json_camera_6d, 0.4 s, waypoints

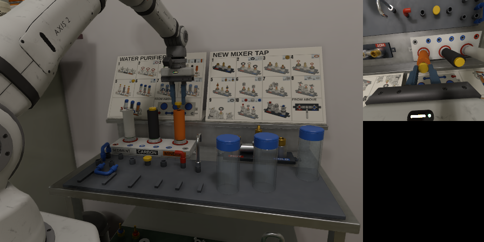R -11 -73 882, 4 97 26, -97 -3 26, 26. Camera 343, -4 -97 -25
{"arm": {"position": [-0.011, -0.073, 0.882], "rotation": [-0.255, 0.257, -0.932, -0.966, -0.029, 0.257], "gripper": 0.026}}

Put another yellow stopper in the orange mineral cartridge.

{"arm": {"position": [-0.011, -0.069, 0.883], "rotation": [-0.254, 0.258, -0.932, -0.966, -0.028, 0.255], "gripper": 0.018}}
